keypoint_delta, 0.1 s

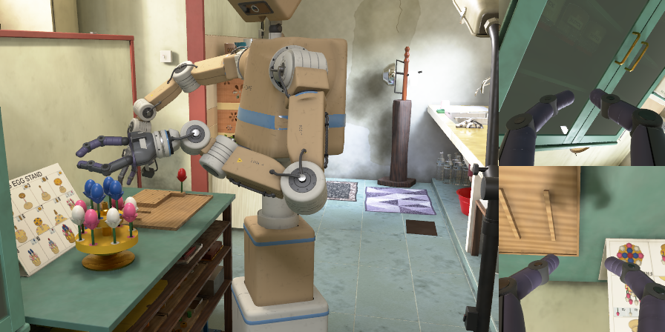R -484 512 1902, -32 94 9, -25 0 -97, 49, tips 0 -33 146, 0 33 147. L -346 224 1039, -96 14 -25, 28 52 -80, 16, tips 0 16 146, 0 -16 147. Base. Camera 691, 0 23 97, 100 1 0

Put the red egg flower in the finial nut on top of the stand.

R500500499500500505498500496t500500500i500500500 L500500499500501500500501500t500500500i500500500 B491455473
